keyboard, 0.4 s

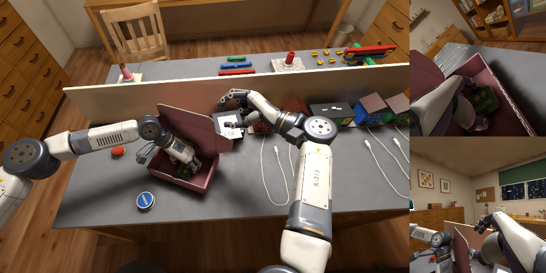R 37 403 341, -84 52 14, -20 -56 81, 42, tips 15 18 124, 24 75 126, 6 75 125, -10 40 66, -22 39 60. L -111 676 313, 0 100 0, -94 0 34, 64, tips 15 -7 125, 24 -86 126, 7 -87 126, -10 -41 63, -22 -40 57. Base. Camera 696, -5 83 55, 100 5 0

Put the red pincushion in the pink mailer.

R> x1 L> a1 r45 z8 thumb 0 4 0 index 0 -4 0 middle 0 -4 0 ring 0 1 1 little 1 0 2
